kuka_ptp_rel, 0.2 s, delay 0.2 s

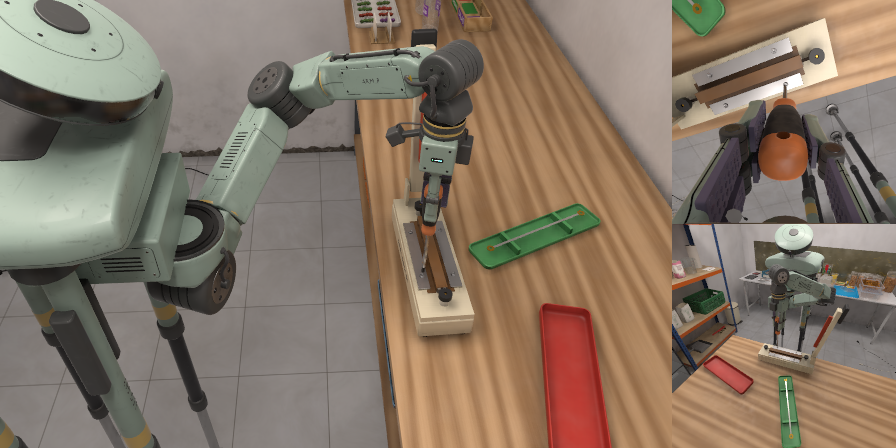R joints -68 113 60 101 -120 -112 -27, 627 83 243, 0 0 -100, -30 -95 0, 31. Torso joints 602. Base. Camera 443 -657 889, 2 73 -68, 100 -4 -1

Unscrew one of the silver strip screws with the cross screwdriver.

PTP_REL {A1 0.39, A2 -0.24, A3 -0.15, A4 0.22, A5 0.16, A6 -0.35, A7 24.06}
GRIP(21.7)
